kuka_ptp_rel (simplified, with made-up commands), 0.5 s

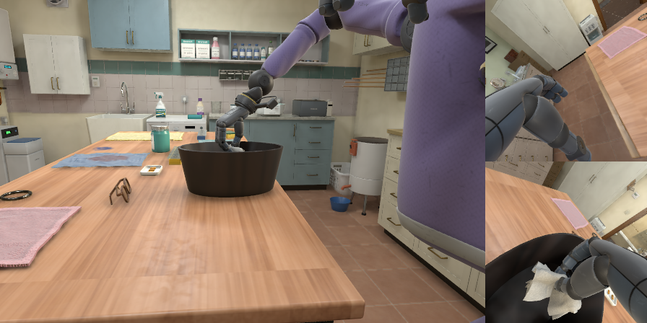R joints 8 111 -48 105 118 -8 -17, 361 -569 119, 1 -1 -100, 100 5 1, 0, tips 17 29 106, 26 43 107, 7 43 107. L joints 114 6 -85 104 75 -97 97, 411 -50 355, 0 0 -100, -100 0 0, 83, tips 17 11 104, 26 -92 107, 7 -92 107. Torso joints 427. Camera 647 181 274, -39 -89 -23, -92 40 2

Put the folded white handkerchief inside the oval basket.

R: PTP_REL {A1 -23.75, A2 -4.36, A3 13.97, A4 -5.02, A5 -4.46, A6 9.78, A7 4.75}
R: GRIP(0.6)
L: PTP_REL {A1 0.02, A2 0.02, A3 0.02, A4 0.09, A5 0.01, A6 -0.03, A7 0.07}
